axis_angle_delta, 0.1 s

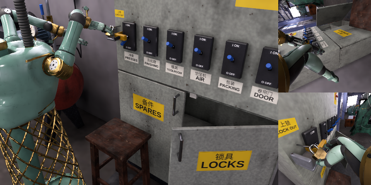R 487 -50 1130, 76 0 -65, 2 -100 3, 34, tips 13 15 105, 18 62 105, 4 62 105. L 455 166 1041, 82 0 -57, 0 100 0, 81, tips 13 10 103, 18 -89 104, 3 -90 105. Camera -468 -1043 1498, 68 55 -48, 63 -78 -1

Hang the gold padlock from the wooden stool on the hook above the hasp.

right position: 0.0 0.0 0.0; gripper: 1.9; thumb: 0.1 1.3 -0.2; index: 0.0 -0.8 -0.1; middle: 0.0 -0.5 -0.1
left position: 0.0 0.0 0.0; thumb: 0.0 -0.1 0.0; index: 0.0 0.0 0.0; middle: 0.0 0.0 0.0
